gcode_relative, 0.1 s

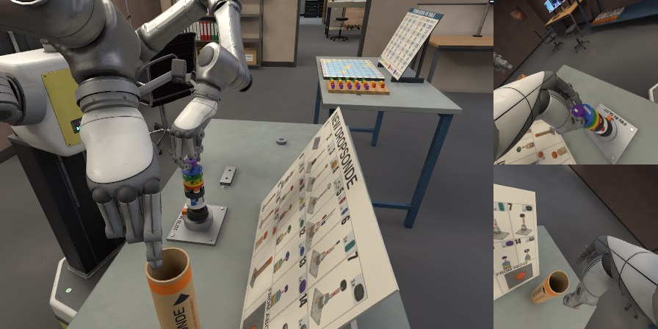R 711 -384 313, 0 0 -100, 70 -71 0, 48, tips 11 7 134, 16 95 135, 7 47 80, -11 43 71. L 540 -76 208, 1 0 -100, 11 99 0, 24, tips 15 -31 134, 25 -71 135, 7 -70 135, -11 -43 71. Base. Camera 933 -574 566, -37 77 -52, 90 43 -1

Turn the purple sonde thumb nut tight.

T1 G91 G1 X0.0 Y0.0 Z0.0 A0.0 B0.0 C0.0 S47.9
T2 G91 G1 X0.3 Y0.2 Z0.4 A0.2 B0.3 C0.0 S6.6
T2 M100 (thumb) -0.3 1.9 0.1
T2 M100 (index) 0.0 1.2 0.0
T2 M100 (middle) 0.0 1.6 0.0
